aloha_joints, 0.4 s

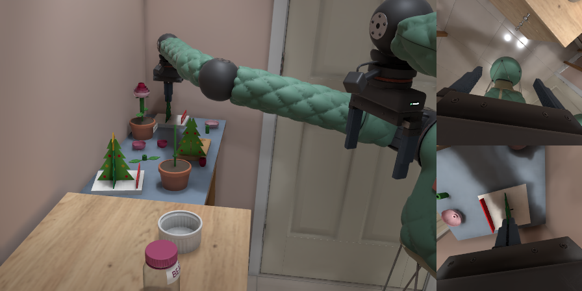R joints 102 22 89 70 79 90 -156, 576 -985 101, 0 0 -100, 90 -44 0, 2. L joints 118 38 -79 126 -56 98 -87, 480 53 301, 0 0 -100, 0 -100 0, 110. Torso joints 454. Base. Camera 948 536 568, -34 -86 -39, -94 35 5
[2.065, 0.664, -1.387, 2.201, -0.970, 1.714, -1.524, 1.00, 1.783, 0.389, 1.556, 1.214, 1.378, 1.575, -2.720, 0.02, 0.454, 0.000, 0.000, 0.000]

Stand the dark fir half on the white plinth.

[2.064, 0.665, -1.387, 2.201, -0.970, 1.714, -1.524, 1.00, 1.783, 0.390, 1.556, 1.213, 1.377, 1.576, -2.719, 0.22, 0.454, 0.000, 0.000, 0.000]
